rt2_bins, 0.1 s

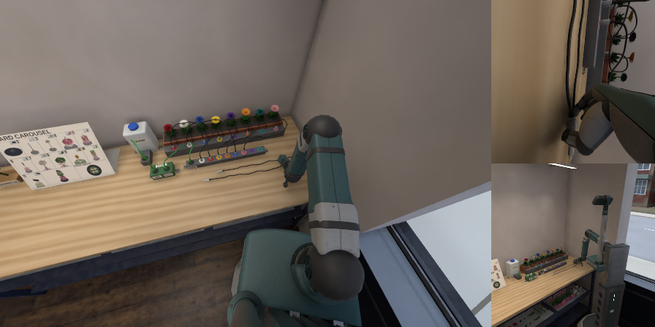R 631 33 8, 55 -47 -69, 65 76 1, 2, tips 18 33 106, 18 58 108, 7 44 67. Base. Head 10 57. Camera 9 185 893, 53 9 -84, 17 -99 0

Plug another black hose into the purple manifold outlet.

0 128 129 135 142 128 119 254 128 126 129 128 130 130 128 128 127 128 128 128 128 128
